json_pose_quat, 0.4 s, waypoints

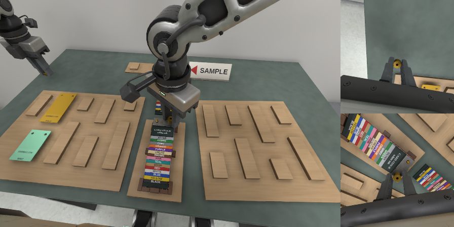R 339 31 69, 0 0 -100, 64 77 0, 23. L 523 516 45, 0 0 -100, -8 -100 0, 17. Base. Head 6 52. Camera 115 8 376, 62 7 -78, 11 -99 0
{"right": {"position": [0.339, 0.031, 0.069], "rotation": [0.003, -0.338, -0.941, 0.000], "gripper": 0.023}, "left": {"position": [0.523, 0.516, 0.045], "rotation": [0.000, -0.999, 0.042, -0.002], "gripper": 0.017}, "base": [0.000, 0.000, 0.000], "head": [0.108, 0.901]}

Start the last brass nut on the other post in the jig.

{"right": {"rotation": [-0.001, 0.097, -0.995, 0.000]}, "left": {"position": [0.488, 0.467, 0.092], "rotation": [-0.004, -0.999, 0.034, 0.001], "gripper": 0.012}}
